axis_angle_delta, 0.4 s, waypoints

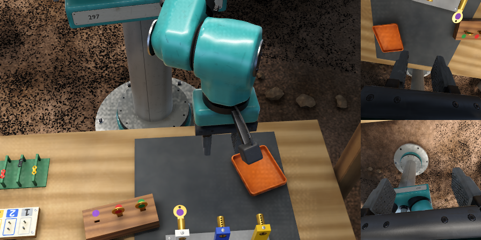R 504 -246 334, 0 0 -100, 0 -100 0, 94. L 789 50 207, 9 -1 -100, -8 -100 0, 40. Camera 1164 -86 793, -59 10 -80, 17 98 0

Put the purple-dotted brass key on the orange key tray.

right position: 0.0 0.0 0.0
left position: 5.4 -7.8 -8.1; rotation: -0.02 -0.84 -0.55 3.4
